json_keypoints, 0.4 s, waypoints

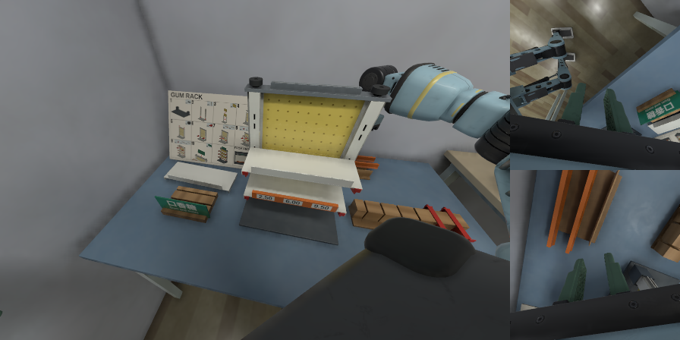R 503 -596 166, -2 2 -100, -100 7 2, 28. L 377 251 242, -8 -21 -97, 97 -22 -3, 28. Base. Head -29 43. Camera 209 -39 521, 64 -35 -69, -48 -88 0
{"right": {"points": [505.1, -598.1, 286.1, 526.6, -597.6, 165.6, 479.2, -594.2, 166.6]}, "left": {"points": [387.2, 277.2, 358.9, 400.5, 246.2, 241.3, 354.2, 256.7, 242.9]}, "base": [0.0, 0.0, 0.000], "head": [-0.498, 0.758]}

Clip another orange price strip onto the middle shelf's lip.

{"right": {"points": [509.2, -656.9, 230.7, 527.1, -666.5, 110.1, 485.9, -642.7, 111.5]}, "left": {"points": [387.3, 276.8, 358.9, 400.7, 245.8, 241.3, 354.3, 256.3, 242.9]}, "base": [0.0, -0.1, 0.000], "head": [-0.497, 0.759]}
